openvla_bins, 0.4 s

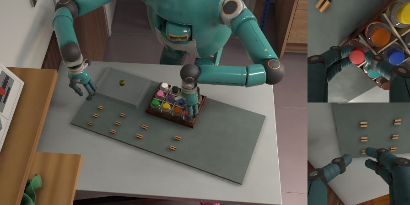R -274 -33 1847, 11 63 77, 91 25 -33, 21, tips 0 -20 145, 12 19 146, -12 18 146. L 140 37 1875, 3 61 79, -37 -73 58, 18, tips 0 17 145, 12 -18 146, -12 -19 146. Base. Camera 1577, -3 -61 -79

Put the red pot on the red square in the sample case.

128 128 128 128 128 128 44 128 128 128 128 128 128 128 128 128 128 129 130 128 128 128 51 128 139 131 128 118 130 128 120 130 128 128 128
